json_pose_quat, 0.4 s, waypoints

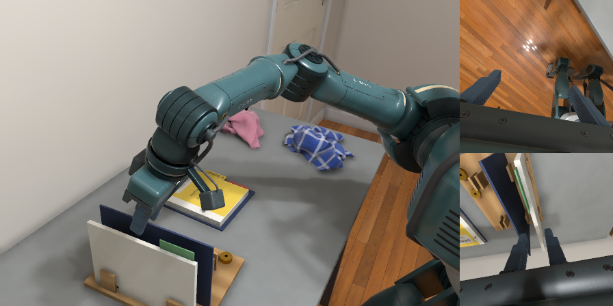R 596 -9 214, 30 -16 -94, 48 88 0, 28. L 273 390 295, 0 0 -100, 0 -100 0, 110. Base. Camera 531 490 645, -10 -85 -52, -99 8 7
{"right": {"position": [0.596, -0.009, 0.214], "rotation": [0.168, 0.245, 0.954, -0.043], "gripper": 0.028}, "left": {"position": [0.273, 0.390, 0.295], "rotation": [0.000, 1.000, 0.000, 0.000], "gripper": 0.110}, "base": [0.000, 0.000, 0.000]}

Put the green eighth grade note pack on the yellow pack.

{"right": {"position": [0.605, -0.013, 0.148], "rotation": [0.168, 0.245, 0.954, -0.042]}}
